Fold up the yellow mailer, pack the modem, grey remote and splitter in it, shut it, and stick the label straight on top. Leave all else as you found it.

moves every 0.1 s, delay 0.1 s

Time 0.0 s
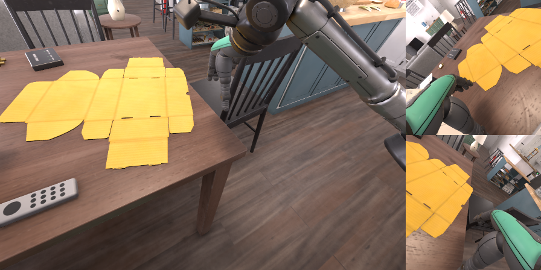C547 R513557338500600500478500598096t515488623i521606624m504606625r487607622l472604602e592546289 L404562301500600499520499402096t515512623i521394624m504394625r488393622l472396602e383563213 E488528

hold
L500499500 E510499
E535497
E568495
E596493
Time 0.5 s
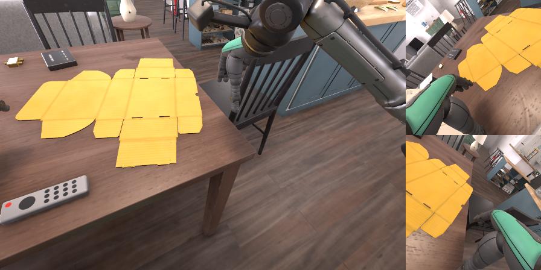C547 R521558336500600500486500599096t515488623i521606624m504606625r487607622l472604602e596546282 L409562308500600499513499401096t515512623i521394624m504394625r488393622l472396602e383563222 E492527

E608492
E599493
E571495
hold
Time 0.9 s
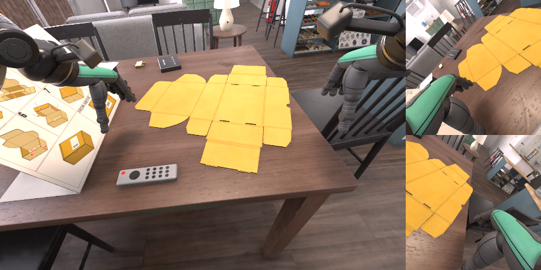C544 R564559319500600500526500597096t515488623i521606624m504606625r487607622l472604602e612548239 L450563337500600499472499404096t515512623i521394624m504394625r488393622l472396602e392564269 E517525

hold
hold
hold
hold
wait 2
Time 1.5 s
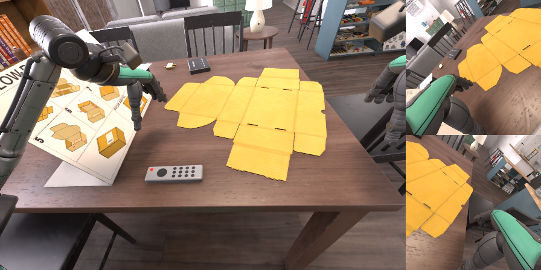C543 R572559313500600500534500594096t515488623i521606624m504606625r487607622l472604602e613548230 L460564341500600499464499407096t515512623i521394624m504394625r488393622l472396602e396564278 E522525

Lt507496501i500497499m500499500
Lt537473501i501491496m500491499r500496499
Lt557443487i503475486m500478495r498487495l497496497
Lt549419467i505470479m500461483r496472485l494491493
Lt510414453i505473478m500465479r496470480l490484486
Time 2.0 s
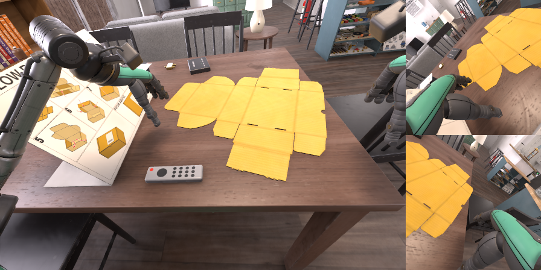C543 R572559313500600500534500594096t515488623i521606624m504606625r487607622l472604602e613548230 L460564341500600499464499407088t553487623i522385620m504383624r487388620l471395602e396564278 E522525

Lt486440464l491484485
Lt480469481i501495495m500492492l494492492
Li500498497m500499500
Lt496503506i501506505m500525517r500511509l499502501
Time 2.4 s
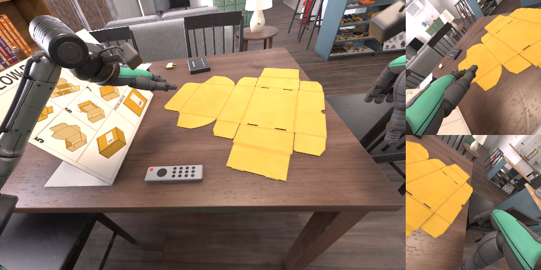C543 R572559313500600500534500594096t515488623i521606624m504606625r487607622l472604602e613548230 L460564341500600499464499407031t561400576i526361603m504348603r483358600l461381590e396564278 E522525

Lt491511513i502516512m501583518r503557521l503526514
Lt483517516i503518513m501607477r506597494l512566505
Lt476517511i502519510m501578442r506586451l516577470
Lt483511505i501511504m501529446r504544440l510549450
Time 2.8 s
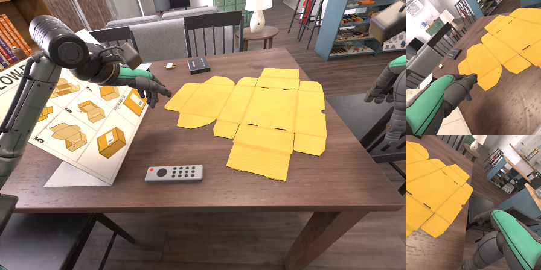C543 R572559313500600500534500594096t515488623i521606624m504606625r487607622l472604602e613548230 L460564341500600499464499407000t550409589i528379617m505431619r486419620l468414606e396564278 E522525

Lt492506502i500506501l506513462
Li500501499m500499493l503499485
Lt500502501r500499497l501499495
Rt507504501i500503499m500501500 Lt500502500
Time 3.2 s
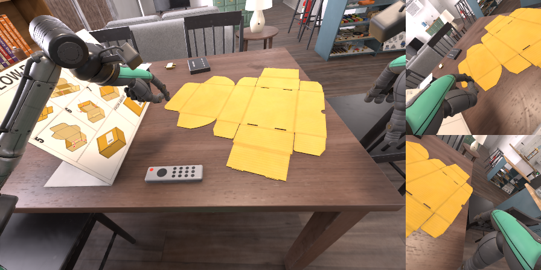C543 R572559313500600500534500594096t515488623i521606624m504606625r487607622l472604602e613548230 L460564341500600499464499407000t533420595i529391621m505460565r490463560l478463556e396564278 E522525

Rt537527501i501509496m500509499r500504499
Rt558557487i503525486m500522495r499513495l497504497 Lt499501500r500500499
Rt549581467i505530479m500538483r497528485l494509493 Lt499500500
Rt509586453i504527478m500535479r496531480l490516486
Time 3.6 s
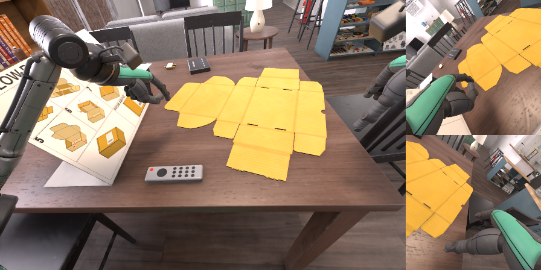C543 R572559313500600500534500594081t565526619i523622616m504623622r487616619l471606602e613548230 L460564341500600499464499407000t533422595i529391621m505460564r490462559l478462554e396564278 E522525

Rt485560464i503516485r496521484l491516485
Rt481531481i501505495l494508492
R500499499t489510494i501503497m501500500
Rt494498505i501491508m501474517r501488510l499498501
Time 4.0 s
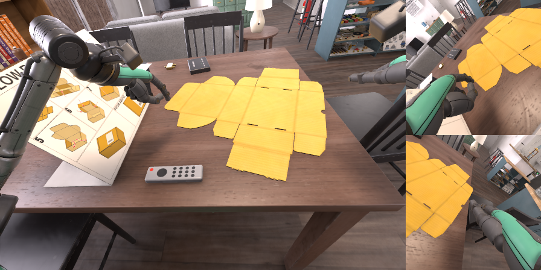C543 R572559313500600500534500594031t561600576i526641601m504652604r483642600l461619590e613548230 L460564341500600499464499407000t533422595i529391621m505460564r490462558l478462554e396564278 E522525

Rt491489513i503485512m501417516r504440521l503474514
Rt484482516i503478516m501395475r507402493l512434505
Rt478484511i502483511m501424445r506415450l516423471
Rt483489505m501472448r505458440l511450452
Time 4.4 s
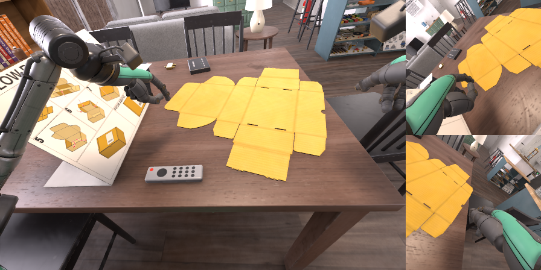C543 R572559313500600500534500594000t550591589i529626613m505568618r485579620l468586606e613548230 L460564341500600499464499407000t533422595i529391621m505460564r490462558l478462554e396564278 E522525

Ri499490504
Rt498497501i499493503m500500492l503501483
Rt500497502r500501497
Rt500498501l500501497e496508503
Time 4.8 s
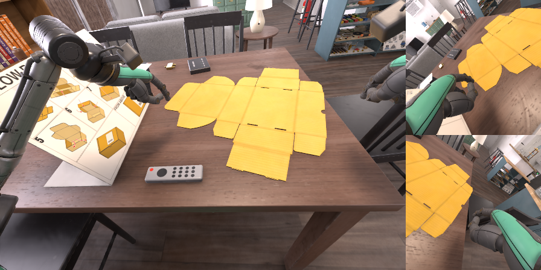C543 R572559313500600500534500594000t533580594i529610621m506540565r490537560l478537557e613548230 L460564341500600499464499407000t533422595i529391621m505460564r490462558l478462554e396564278 E522525

Re490520507
Re485528510
Re482530512
Re479529512
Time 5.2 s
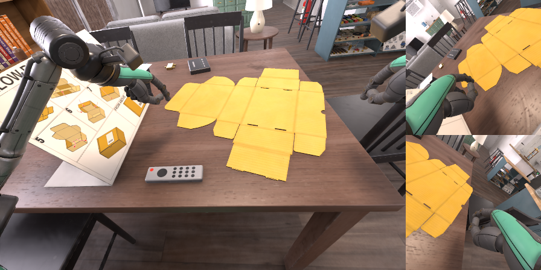C543 R572559313499600500534500594000t533578595i529610621m506540564r490538559l478537555e609555232 L460564341500600499464499407000t533422595i529391621m505460564r490462558l478462554e396565278 E522525

R499500500e476528512
Re479521510
hold
hold
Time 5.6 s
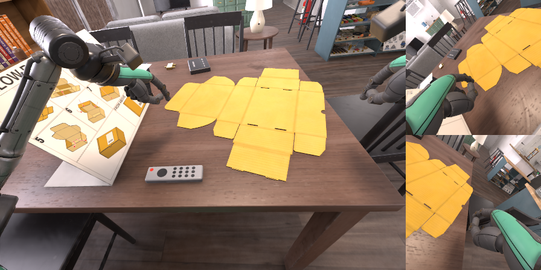C543 R572559313499600500534500594000t533578595i529610621m506540564r490538559l478537555e600567237 L460564341500600499464499407000t533422595i529391621m505460564r490462558l478462554e396564278 E522525

hold
R520505501503501498500e515496484 L509500492501507499500
R539510503506502497500e523497470 L518501485502514497500
R547513504507503497500e520502467 L522501482502517497500
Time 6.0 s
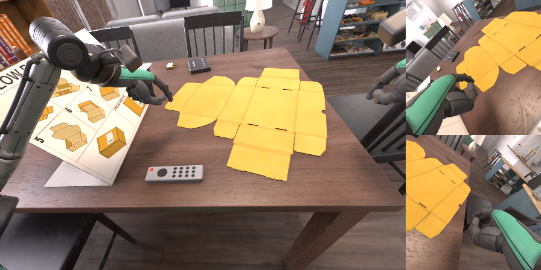C543 R578560314501600503535497593000t533578595i529610621m506540564r490538559l478537555e602566234 L463564339501600500458501409000t533422595i529391621m505460564r490462558l478462554e396565277 E522525

R547512504508503497500 L522500483501518497500
R546512504507503496500 L522501485501517497500
R546512505507503496500e506507475 L523501485501517496500
R546512505508503496500e503508477 L524501485501517496500
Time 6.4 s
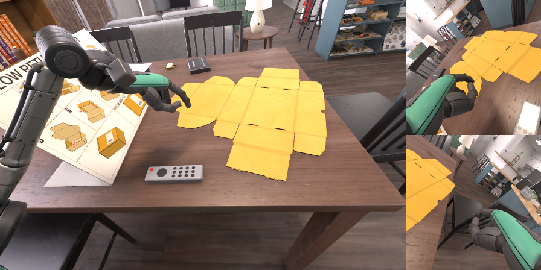C543 R598566316506599513539486591000t533578595i529610621m506540564r490538559l478537555e609568221 L473564332506600502436505423000t533422595i529391621m505460564r490462558l478462554e398568277 E522525

R546512505508503496500 L524501485501517497500
R546512505507503496500 L524501486502517497500
R542511504507503497500 L525501487502517496500
R526507502505502498500 L526501486501517496500
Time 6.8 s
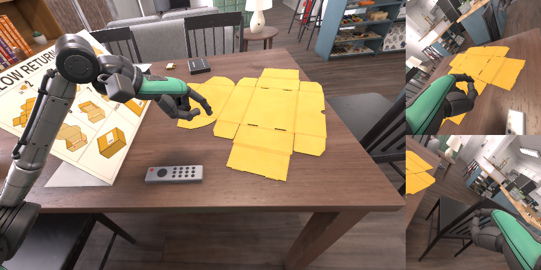C543 R618572319512597523542474587000t533578595i529610621m506540564r490538559l478537555e610570212 L484565325511599502419510443000t533422595i529391621m505460564r490462558l478462554e401572278 E522525

L526501486501517497500
L526501487501517497500
L527501487501517496500
R500500500 L529501487502517496500
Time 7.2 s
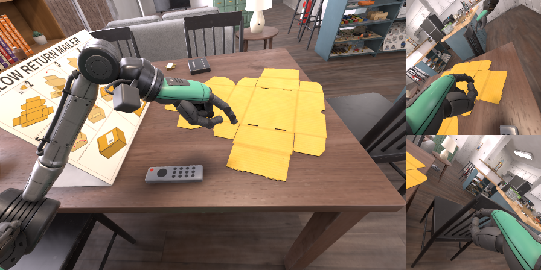C543 R623573320513596526543471586000t533578595i529610621m506540564r490538559l478537555e611571209 L494566320516599500408514463000t533422595i529391621m505460564r490462558l478462554e407574281 E522525

L529501487502517496500
L529500487501517497500
L530500487501517497500
L531501487502517496500
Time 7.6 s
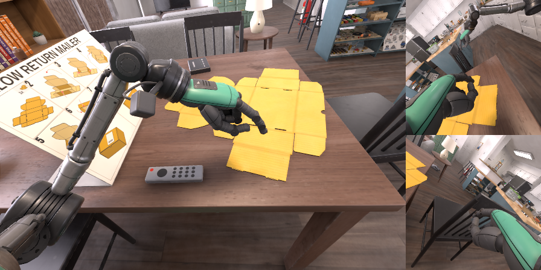C543 R623573320513596526543471585000t533578595i529610621m506540564r490538559l478537555e611571210 L508566314521598497403520491000t533422595i529391621m505460564r490462558l478462554e416576286 E522525

L532501486502517496500
L532500486501517497500
L532500486501517497500
L533500486502517496500
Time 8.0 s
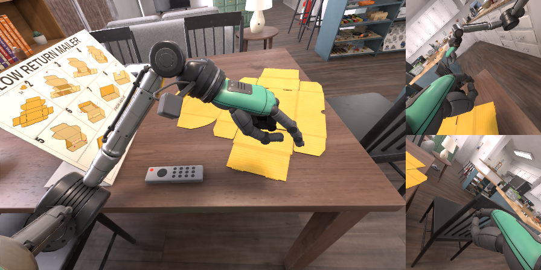C543 R623573320514596526543471585000t533578595i529610621m506540564r490538559l478537555e611571210 L523566308524597493405525517000t533422595i529391621m505460564r490462558l478462554e428577290 E522525

L532500487502516496500
L520500492501509498500
L506500497500503499500
hold
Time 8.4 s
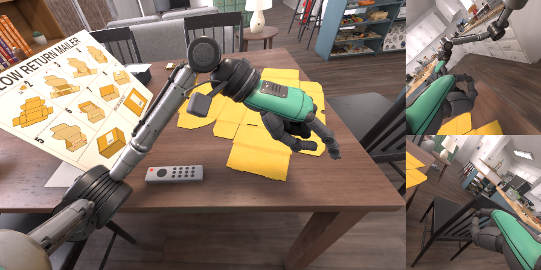C543 R623573320513596526543471585000t533578595i529610621m506540564r490538559l478537555e610571210 L533567303526596490410528534000t533422595i529391621m505460564r490462558l478462554e439577293 E522525

hold
hold
hold
B501500503
B502498510
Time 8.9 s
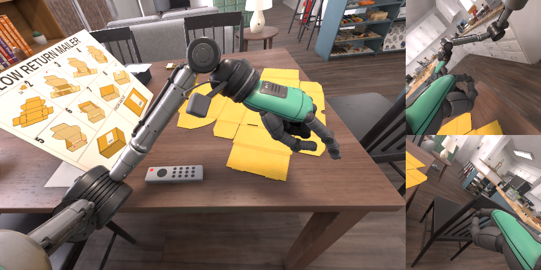C543 R623573320513596526543471585000t533578595i529610621m506540564r490538559l478537555e611571209 L533567303527596490411529534000t533422595i529391621m505460564r490462558l478462554e440577293 E522525

B504496521
B506494532
B509493543
B511491552
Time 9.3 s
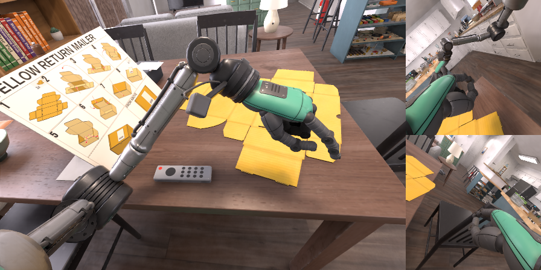C543 R623573320513596526543471585000t533578595i529610621m506540564r490538559l478537555e610571207 L533567304527596490411529534000t533422595i529391621m505460564r490462558l478462554e441577293 E522525

B512490560
B513489566
B515488572
B516487576
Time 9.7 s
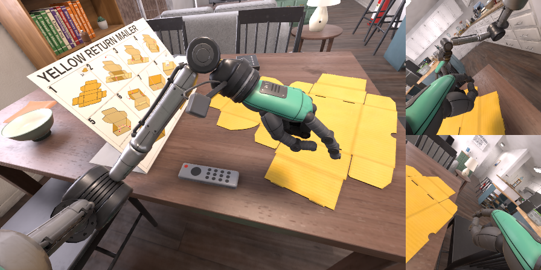C543 R623573320513596526543471585000t533578595i529610621m506540564r490538559l478537555e610571206 L533567304527596490411529534000t533422595i529391621m505460564r490462558l478462554e441577294 E522525

B516487578
B516487579
B516487578
B515488575
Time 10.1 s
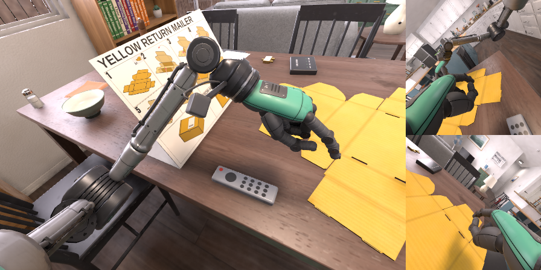C543 R623573320513596526543471586000t533578595i529610621m506540564r490538559l478537555e610571205 L533567304527596490411529534000t533422595i529391621m505460564r490462558l478462554e442577294 E522525

B514489570
B513489564
B512490557
L500499499 B510492548
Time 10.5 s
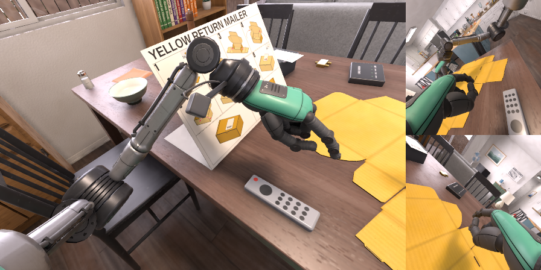C543 R623573320513596526543471586000t533578595i529610621m506540564r490538559l478537555e610571206 L533567303527596490411529534000t533422595i529391621m505460564r490462558l478462554e441577293 E522525

B508494538
B506495528
B503497518
hold
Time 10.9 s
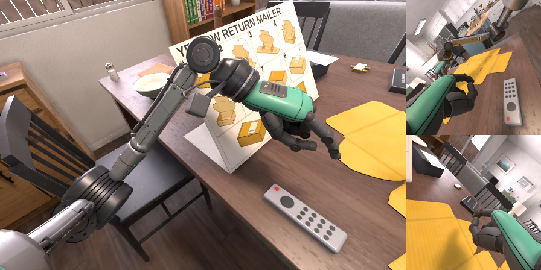C543 R623573320514596526543471586000t533578595i529610621m506540564r490538559l478537555e611571208 L533567303527596490411529534000t533422595i529391621m505460564r490462558l478462554e440577293 E522525

hold
hold
hold
hold
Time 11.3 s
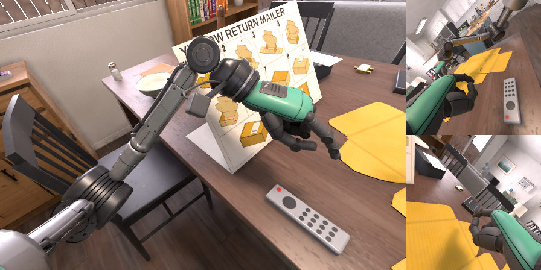C543 R623573320513596526543471585000t533578595i529610621m506540564r490538559l478537555e611571210 L533566303527596490411529534000t533422595i529391621m505460564r490462558l478462554e439577293 E522525

E490501
E466505
E433511
E401517
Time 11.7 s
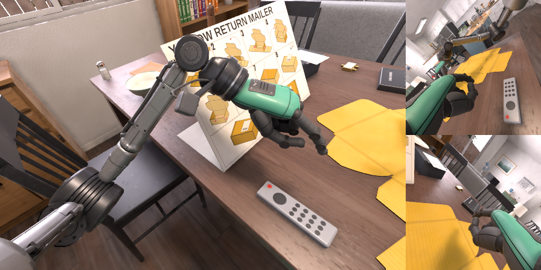C544 R616572329511596527536471588000t533578595i529610621m506540564r490538559l478537555e612570218 L527566306528596492408529528000t533422595i529391621m505460564r490462558l478462554e435577288 E518526

E379520
E373521
E383520
E408516
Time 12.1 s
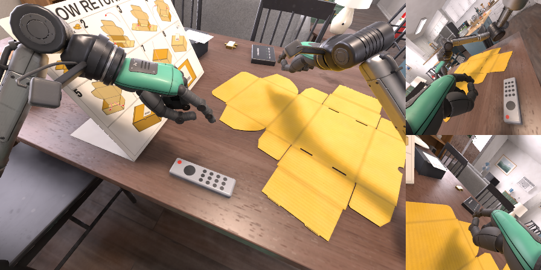C549 R564570366500596529498471596000t533578595i529610621m506540564r490538559l478537555e605568263 L492564310529596504405529489000t533422595i529391621m505460564r490462558l478462554e414575257 E493530

E443510
hold
hold
hold
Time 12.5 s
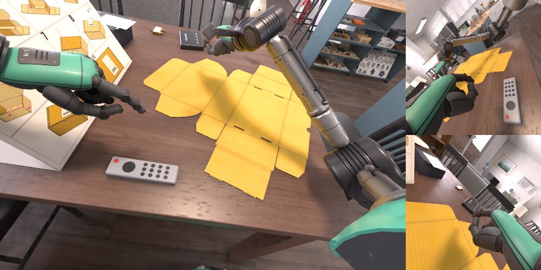C550 R518570380491596528469471591000t533578595i529610621m506540564r490538559l478537555e588568293 L467563304526596512413529461000t533422595i529391621m505460564r490462558l478462554e408574230 E474533

hold
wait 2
R520505506 L519511504
R540511512 L537522508
R549514514500501500500 L546526510
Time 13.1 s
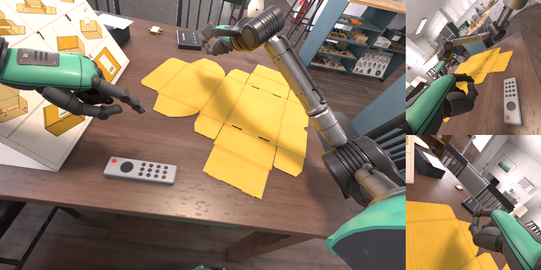C550 R521570381491596528469471590000t533578595i529610621m506540564r490538559l478537555e590568293 L469565305526596512413529460000t533422595i529391621m505460564r490462558l478462554e410575231 E474533

R549513514 L545526510
R547512513 L543526510
R547512513500501500500 L541526509
R547513514 L532527507
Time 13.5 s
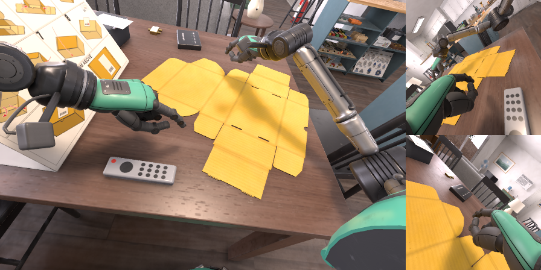C550 R539576386491596528470471591000t533578595i529610621m506540564r490538559l478537555e600565286 L486575309526596512413529460000t533422595i529391621m505460564r490462558l478462554e418579234 E474533

R545514513 L521527505
R535517509 L511526503
R524521505 L505523501
R512524501 L501514500
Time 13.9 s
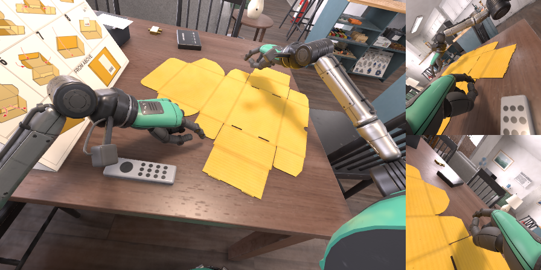C550 R560583392491596528471471591000t533578595i529610621m506540564r490538559l478537555e606562282 L499588312526596512413529460000t533422595i529391621m505460564r490462558l478462554e424583234 E474533

R504522499
R501513498
R500505499 L500499500
hold
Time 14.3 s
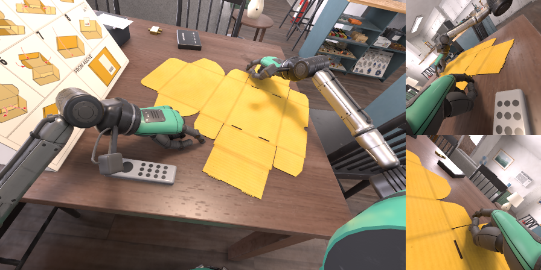C550 R563592393491596528471471591000t533578595i529610621m506540564r490538559l478537555e606565279 L499592312526596512413529460000t533422595i529391621m505460564r490462558l478462554e425584233 E474533

hold
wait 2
R500498499
hold
hold
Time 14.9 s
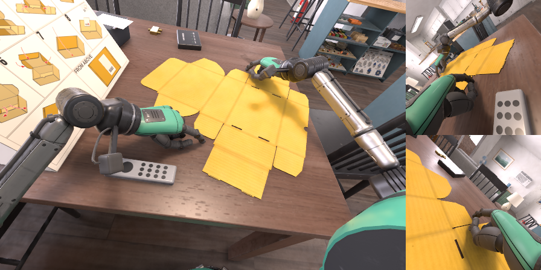C550 R563592393491596528471471591000t533578595i529610621m506540564r490538559l478537555e606565279 L499592312526596512413529460000t533422595i529391621m505460564r490462558l478462554e425584233 E474533

hold
R499500500 L500500500
R499501500 L500501500
R500502500 L500502500
R500502500
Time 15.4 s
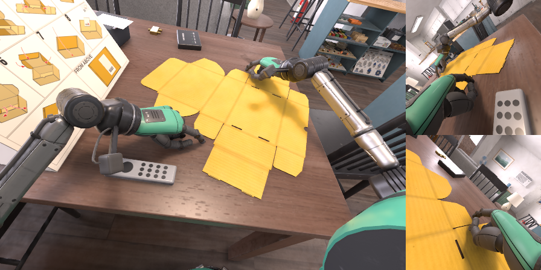C550 R563592393491596528471471591000t533578595i529610621m506540564r490538559l478537555e606565279 L499592312526596512413529460000t533422595i529391621m505460564r490462558l478462554e425585233 E474533

R500502500 L500501499
R500502500 L500502499
hold
L500501500
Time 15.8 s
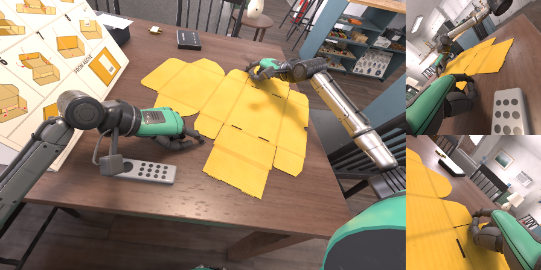C550 R563593393491596528471471591000t533578595i529610621m506540564r490538559l478537555e606565279 L499593312526596512413529460000t533422595i529390621m505460564r490462558l478462554e425585233 E474533

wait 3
R500501500 L500501500
R500502500
R500503500 L500501500
R500503500 Li500501501
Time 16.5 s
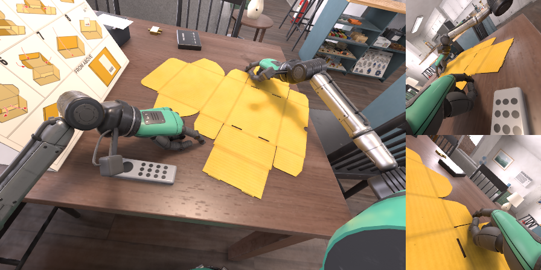C550 R563594393491595528471470591000t533578595i529611621m506540564r490538559l478537555e606565279 L499593312527596512413529460000t533422595i529389621m505460564r490462558l478462554e425585233 E474533

R501503500 L500502500
Ri500498501 Li500502501
Li500502501
hold
Ri500497501
hold
R501503499 L503501501
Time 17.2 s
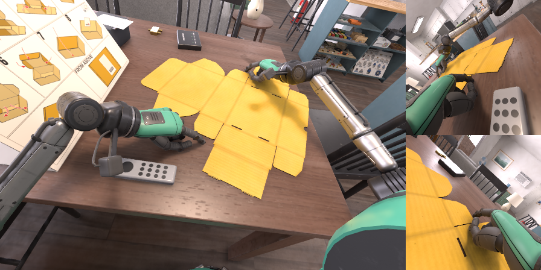C550 R563594393491595529471470591000t533578595i529611621m506540564r490538559l478537555e606566279 L499593312527595513413530460000t533422595i529389621m505460564r490462558l478462554e425585233 E474533

R505503496498501500500i500497502 L513501504499497501500i500502500
R511502491i499496502 L521502507499495501500
R521502480 L515502501499499501500i500503500
R528502470498500499500i498493502 L504501492499505501500i500503501
